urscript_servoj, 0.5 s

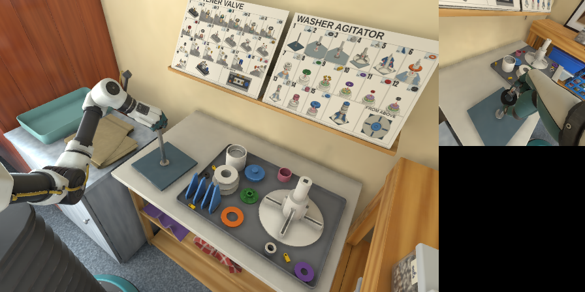R joints 32 -7 78 -47 -94 96, 567 -295 234, 36 -5 -93, -11 -99 1, 24, tips 15 20 124, 15 72 125, 6 45 64, -10 41 58, -22 41 52. Torso joints 426. Base. Camera -150 -572 820, 73 4 -68, 8 -100 3
servoj([0.5629, -0.1204, 1.3661, -0.8127, -1.6319, 1.6767])
rq_move(192)
set_thumb([0.015, 0.020, 0.124])
set_index([0.015, 0.072, 0.125])
set_middle([0.006, 0.045, 0.064])
set_ring([-0.010, 0.041, 0.058])
set_little([-0.022, 0.041, 0.052])
set_torso([0.426])
set_base([0.000, 0.000, 0.0000])

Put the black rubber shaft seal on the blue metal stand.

servoj([0.4839, -0.1063, 1.1792, -0.8082, -1.4389, 1.8594])
rq_move(233)
set_thumb([0.015, 0.028, 0.123])
set_index([0.016, 0.064, 0.124])
set_ring([-0.011, 0.042, 0.058])
set_little([-0.021, 0.041, 0.052])
set_base([0.000, 0.000, 0.0001])
